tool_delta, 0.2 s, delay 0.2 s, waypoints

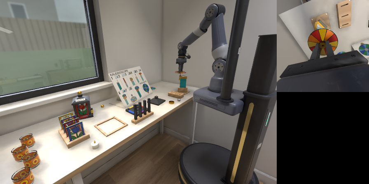R 394 238 1244, -2 100 4, -73 1 -68, 21. Base. Camera 451, -2 33 94, 100 5 0

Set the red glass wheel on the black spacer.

R499502504503508500480 B500499500
